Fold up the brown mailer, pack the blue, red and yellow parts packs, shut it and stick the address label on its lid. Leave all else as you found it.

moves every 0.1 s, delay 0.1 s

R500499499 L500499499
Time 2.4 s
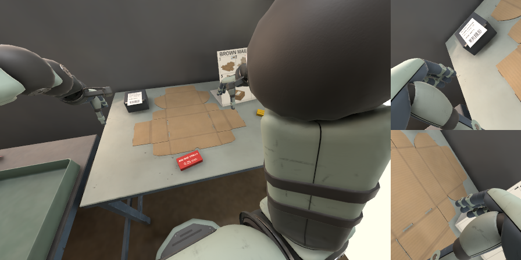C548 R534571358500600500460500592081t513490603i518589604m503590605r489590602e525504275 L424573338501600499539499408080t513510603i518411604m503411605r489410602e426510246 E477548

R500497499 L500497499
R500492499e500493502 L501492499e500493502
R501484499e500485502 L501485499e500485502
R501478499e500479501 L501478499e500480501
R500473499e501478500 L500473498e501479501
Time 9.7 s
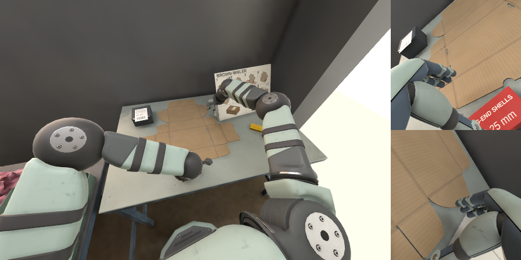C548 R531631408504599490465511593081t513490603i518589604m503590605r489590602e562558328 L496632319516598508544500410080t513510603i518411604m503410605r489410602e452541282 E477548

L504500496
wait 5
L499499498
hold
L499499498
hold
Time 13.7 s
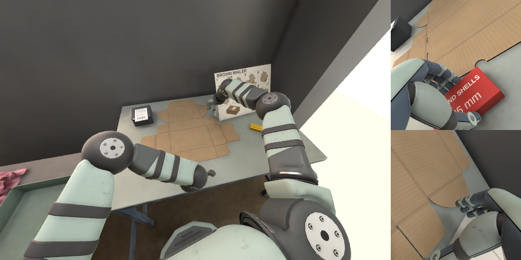C548 R531631408504599490465511593081t513490603i518589604m503590605r489590602e562559328 L499649318518598509544500410047t513489604i518430605m503430605r489429602e459555286 E477548

L487462502500504500500
L472464505500510500500e450474491
L459478509500516500500
L451488511500518500500
L450491512500518500500
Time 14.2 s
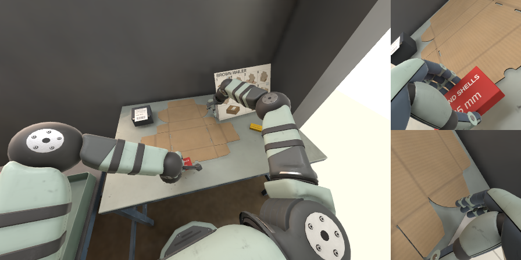C548 R530630408504599490465511593081t513490603i518589604m503590605r489590602e561559328 L486635321519598506528500404047t514489604i518430605m503430605r489430602e441544283 E477548

L452492511500519500500
L453492511500519500500
L452493511500519500500t499482497
L451495511500519500500
L451498512500519500500
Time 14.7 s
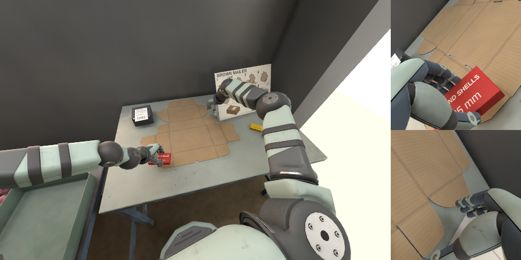C548 R531630408504599490465511593081t513490603i518589604m503590605r489590602e562558328 L461632328521598499495500400047t513489604i518430605m503430605r489430602e407545267 E477548

L452501512500519500500
L453504511500518500500e484516489
L453506511500518500500
L452507511500518500500
L452507511500519501500
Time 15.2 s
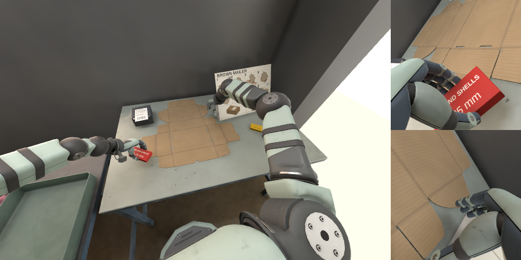C548 R531630408504599490465511593081t513490603i518589604m503590605r489590602e562559328 L436634334520598492462500408047t513489604i518430605m503430605r489430602e396551257 E477548

L454507511500519501500
L456510511500518500500
L462519510500514500500
L471527506500511500500
L485522502
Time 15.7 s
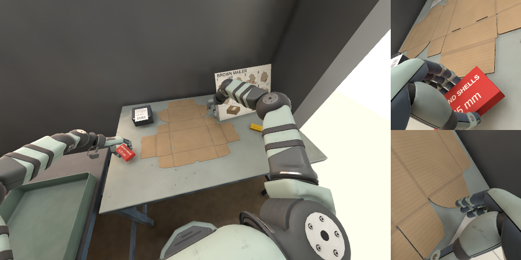C548 R531631408504599490465511593081t513490603i518589604m503590605r489590602e563559328 L413642340516598486435500424047t513489604i518430605m503430605r489430602e400561264 E477548

L495512500
L500505499
L501504498
L500503499
L500501499
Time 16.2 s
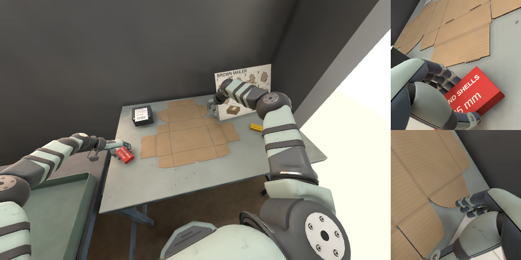C548 R531630408504599490465510593081t513490603i518589604m503590605r489590602e563558328 L410648341516598486433500426047t513489604i518430605m503430605r489430602e402569268 E477548

hold
hold
L500498498500501500500
hold
L501500499t499491499i500505500m500503500r500501500
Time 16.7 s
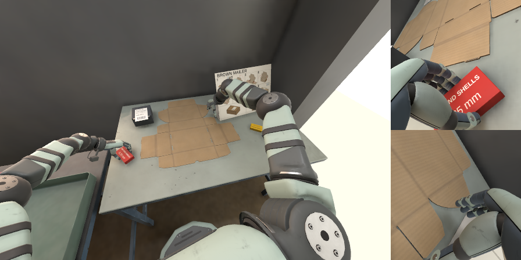C548 R531630408504599490465511593081t513490603i518589604m503590605r489590602e563559328 L410649341516598486432500426047t513489604i518430605m503430605r489430602e402569268 E477548

L501500499t499500500i500501500m500501500r500501500
Lt500501500i500499500m500499500r500499500
hold
Lt501500500i500498500m500498500r500498500
Lr500498500
Lt500504500i500495500m500495500r500495500
Lt500510500i500492500m500492500r500492500
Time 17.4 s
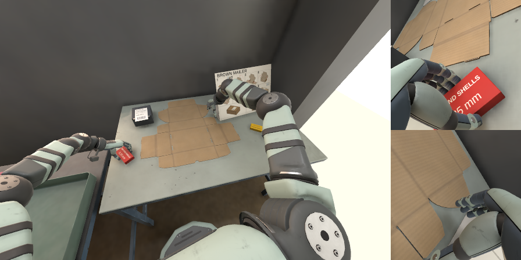C548 R531630408504599490465511593081t513490603i518589604m503590605r489590602e563559328 L410649341516598486432500426052t513492604i518427605m503427605r489427602e402570268 E477548

hold
Lt500506500i500497500m500497500
hold
hold
hold
Lt500499500
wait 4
L501499498
hold
L501499498
hold
hold
L504480502500497501500t500502500i500498500m501498500r500498500
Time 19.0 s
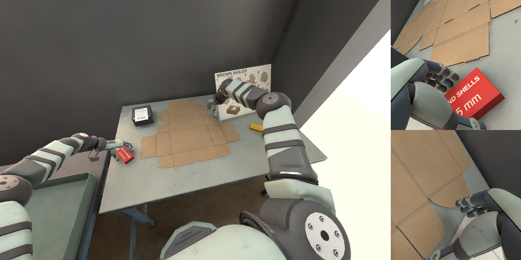C548 R531630408504599490465511593081t513490603i518589604m503590605r489590602e563559328 L411649341515598486432500426067t513501605i518420605m503421605r489420602e402570268 E477548

L508464506500494502500t500506500i500495500m501494500r500495500
L514466512500489503500t500509499i500494500m500491500r500491500
L520481516500485504500t500508499i500494500m500492500r500492500
L522489520500483505500i500496499
L522493521499483505500
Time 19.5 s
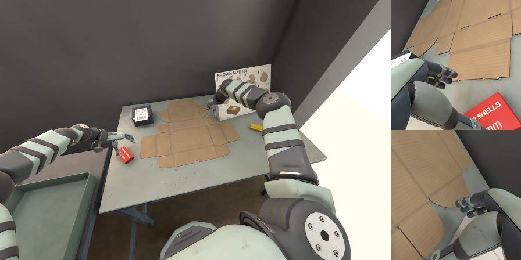C548 R531630408504599490465510593081t513490603i518589604m503590605r489590602e563559329 L416637346513598488444497417080t513509604i518413605m503412606r489412603e403559268 E477548

L522495521499483505500
L522495521500483505500
L522497520500483505500e522504517
L522500520500483505500e526507519
L522503520499483505500
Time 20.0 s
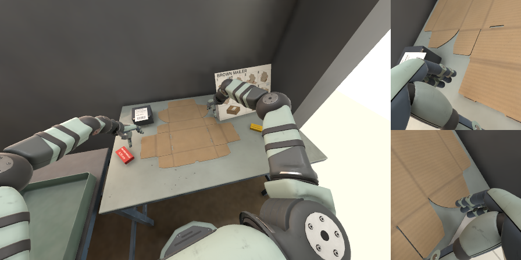C548 R531630408504599490465511593081t513490603i518589604m503590605r489590602e562559328 L427635358508599490473492404080t513511603i518411604m504411606r489410602e412556274 E477548

L522503521500483505500
L522504520500483505500
L520503518500484505500
L512501511500490504500
L504500502
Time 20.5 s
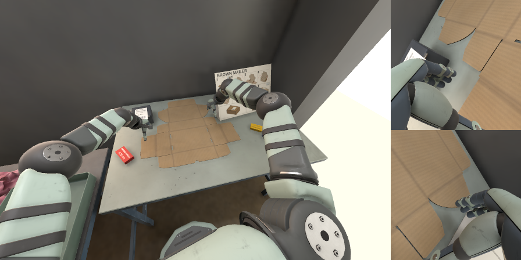C548 R531630408504599490465511593081t513490603i518589604m503590605r489590602e562558328 L438637370502599490505490401080t513511603i518411604m504411606r489410602e431560284 E477548

hold
hold
hold
hold
R501513500501503497500 L501506498
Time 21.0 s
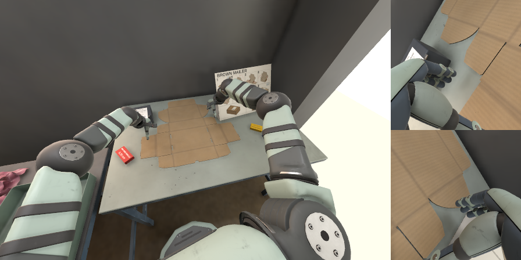C548 R531630408504599490465511593081t513490603i518589604m503590605r489590602e562558328 L439637371500599490508490401080t513511603i518411604m504411606r489410602e434561285 E477548

R501527502502507493500 L500514498
R499534504503509491500 L500518498
R499532504503508491500 L499517498
R500524501502505494500 L500514497
R501515498 L500511498
